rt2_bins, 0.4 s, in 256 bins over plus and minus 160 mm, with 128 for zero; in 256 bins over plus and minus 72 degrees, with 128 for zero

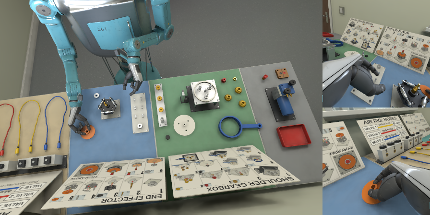R 554 -240 838, 67 47 -57, 58 -82 0, 8, tips 16 31 124, 16 64 125, 7 44 72. L 408 18 921, 51 -64 -57, -78 -62 0, 18, tips 15 -24 124, 15 -71 126, 6 -44 74. Base. Camera 817 157 1734, -33 1 -94, 17 98 -5

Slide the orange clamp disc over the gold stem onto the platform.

0 128 128 143 128 128 128 255 128 122 130 127 133 130 128 128 125 128 128 128 128 128 128 206 128 128 128 128 128 128 128 128 128 128 128 128
